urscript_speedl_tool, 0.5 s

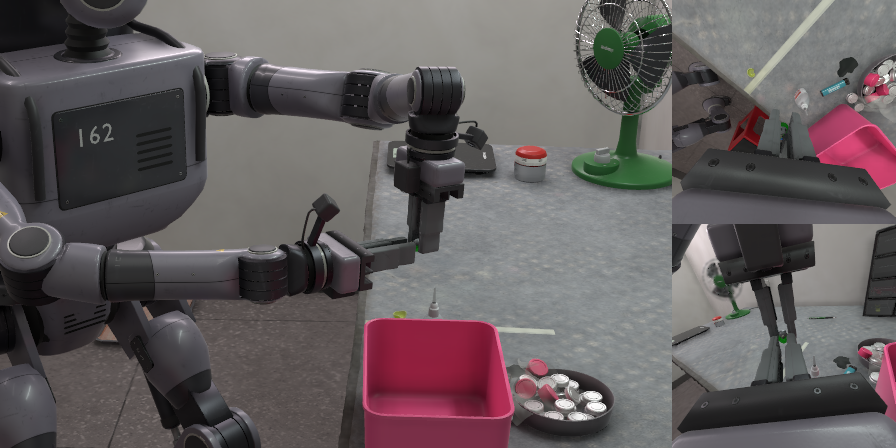R 97 601 1381, 87 5 49, 49 0 -87, 11. L 127 593 1399, -3 100 -2, 51 0 -86, 15. Camera 754, 1 38 93, 100 -1 0

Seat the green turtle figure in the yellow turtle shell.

speedl(in_tool([0.002, 0.000, 0.004, 0.00, 0.00, 0.00]), a=5) # right
rq_move(225) # right
speedl(in_tool([0.000, 0.000, 0.000, 0.00, 0.00, 0.00]), a=5) # left
rq_move(220) # left
